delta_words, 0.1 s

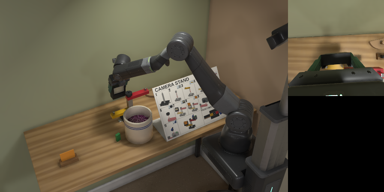R -204 1000 1437, -23 91 33, 86 4 50, 82. Base. Camera 1191, -3 60 80, 100 5 0

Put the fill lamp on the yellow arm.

R left 26 down 12 near 41 cw 1 tipright 1 close 10 B500500500
